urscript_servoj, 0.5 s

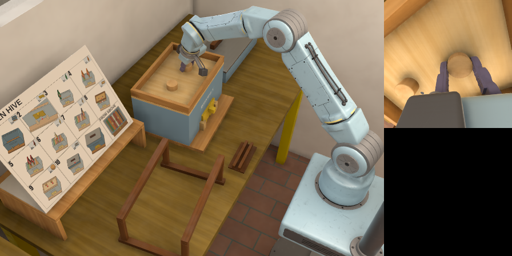R joints 13 42 4 77 -19 50 -7, 712 -122 192, 31 -8 -95, -22 -98 1, 38. Torso joints 466. Camera 94 917 1125, 34 -61 -72, -87 -49 0
servoj([0.2230, 0.7264, 0.0770, 1.3446, -0.3387, 0.8686, -0.1155])
rq_move(119)
set_torso([0.466])

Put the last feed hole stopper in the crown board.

servoj([0.2227, 0.7175, 0.0768, 1.3322, -0.3434, 0.8949, -0.1256])
rq_move(129)
